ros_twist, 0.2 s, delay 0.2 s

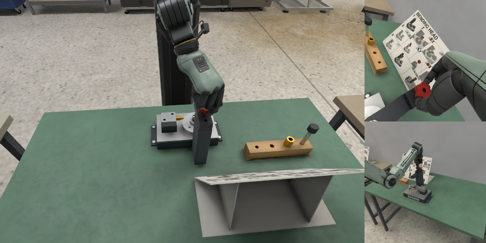R 728 -40 262, 0 0 -100, 89 46 0, 19, tips 20 30 148, 20 82 150, 8 54 75, -13 51 67. Base. Camera 1158 -185 677, -67 12 -73, 16 99 2

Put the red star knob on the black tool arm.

twist: {linear: {x: -0.003, y: 0.000, z: -0.001}, angular: {x: -0.02, y: 0.01, z: -1.41}}
gripper: {position: 0.004}
thumb: {thumb_x: 0.000, thumb_y: 0.000, thumb_z: 0.000}
index: {index_x: 0.000, index_y: 0.000, index_z: 0.000}
middle: {middle_x: 0.000, middle_y: 0.000, middle_z: 0.000}
ring: {ring_x: 0.000, ring_y: 0.000, ring_z: 0.000}
cmd_vel: {linear: {x: 0.000, y: 0.000}, angular: {z: 0.00}}
